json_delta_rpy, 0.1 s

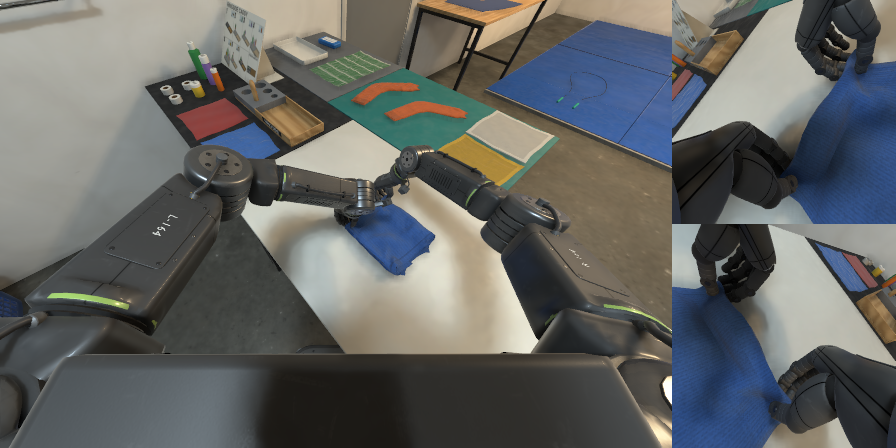R 609 -164 29, -12 -21 -97, 48 85 -24, 6, tips 14 32 103, 18 51 105, 3 50 104, -11 47 102, -23 48 92. L 515 -51 30, -21 -8 -97, -91 -34 23, 3, tips 13 -34 102, 17 -50 105, 3 -50 104, -11 -47 102, -23 -48 92. Base. Head 0 57. Camera 125 -1 626, 55 0 -84, 0 -100 0

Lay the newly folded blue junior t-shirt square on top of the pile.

{"right": {"position": {"x": -1.4, "y": -1.0, "z": 5.4}, "rotation": {"roll": 0.4, "pitch": -0.2, "yaw": 0.0}, "grip": 0.00}, "left": {"position": {"x": -1.1, "y": -1.2, "z": 5.3}, "rotation": {"roll": 0.1, "pitch": -0.5, "yaw": 0.0}, "grip": 0.00}}
